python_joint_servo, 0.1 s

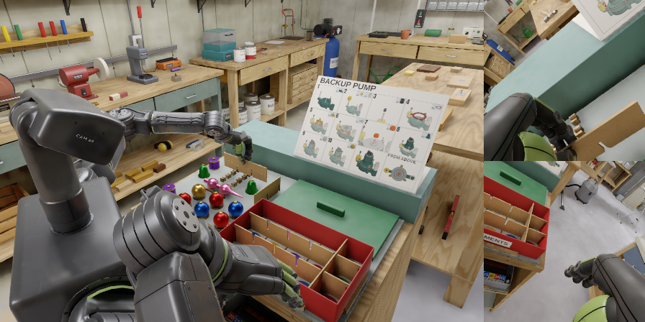R joints 145 78 -72 142 -59 108 -110, 218 -258 1124, 0 0 -100, 100 0 0, 96, tips 15 -12 123, 21 106 124, 4 106 125, -13 107 122, -28 104 102. L joints 108 63 -108 96 61 -64 62, 574 390 954, 9 3 -100, -93 -36 -10, 0, tips 15 -41 124, 24 -54 125, 6 -54 125, -10 -40 62, -21 -39 56. Torso joints 345. Base. Camera 72 -526 1531, 41 77 -48, 87 -49 -3
right.servo_j([2.523, 1.367, -1.254, 2.485, -1.024, 1.881, -1.926])
right.gripper.move(0.096)
right.move_thumb(0.015, -0.012, 0.123)
right.move_index(0.021, 0.106, 0.124)
right.move_middle(0.004, 0.106, 0.125)
right.move_ring(-0.013, 0.107, 0.122)
right.move_little(-0.028, 0.104, 0.102)
left.servo_j([1.892, 1.108, -1.883, 1.679, 1.066, -1.113, 1.083])
left.gripper.move(0.000)
left.move_thumb(0.015, -0.041, 0.124)
left.move_index(0.024, -0.054, 0.125)
left.move_middle(0.006, -0.054, 0.125)
left.move_ring(-0.010, -0.040, 0.062)
left.move_little(-0.021, -0.039, 0.056)
torso.move(0.345)
base.move(0.000, 0.000, 0.000)

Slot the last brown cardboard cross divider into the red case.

right.servo_j([2.524, 1.365, -1.253, 2.482, -1.023, 1.883, -1.927])
left.servo_j([1.996, 1.090, -1.877, 1.663, 1.156, -1.175, 1.002])
left.move_thumb(0.017, -0.056, 0.118)
left.move_index(0.022, -0.047, 0.123)
left.move_middle(0.005, -0.047, 0.122)
left.move_ring(-0.010, -0.040, 0.060)
left.move_little(-0.020, -0.039, 0.054)
torso.move(0.344)
